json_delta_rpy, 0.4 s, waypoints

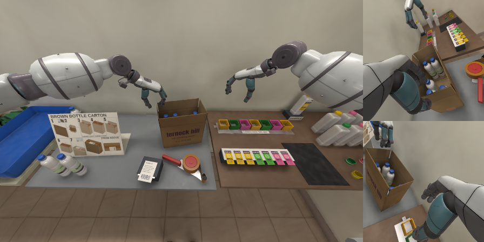R 691 -301 1162, 1 -1 -100, 77 63 0, 85, tips 21 5 153, 34 110 155, 9 111 155. L 679 149 1107, 1 -1 -100, -34 94 -1, 44, tips 21 -26 153, 34 -90 155, 9 -90 155. Base. Head 0 46. Camera 133 1 1531, 70 0 -72, 0 -100 0

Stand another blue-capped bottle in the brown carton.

{"right": {"position": {"x": 0.3, "y": -0.5, "z": 0.5}, "grip": 0.72, "thumb": {"thumb_x": -0.7, "thumb_y": -0.1, "thumb_z": -0.1}, "index": {"index_x": 0.0, "index_y": -0.2, "index_z": 0.0}, "middle": {"middle_x": -0.5, "middle_y": 0.5, "middle_z": 0.3}}, "left": {"position": {"x": -64.4, "y": 127.0, "z": -24.3}, "rotation": {"roll": 0.2, "pitch": 0.2, "yaw": 3.8}, "thumb": {"thumb_x": 0.2, "thumb_y": 0.2, "thumb_z": 0.0}, "index": {"index_x": 0.0, "index_y": -0.1, "index_z": 0.0}, "middle": {"middle_x": 0.0, "middle_y": 0.4, "middle_z": 0.0}}, "base": {"forward": 0.1, "left": -0.1, "turn_left": 0.0}, "head": {"pan": 0.2, "tilt": 0.1}}
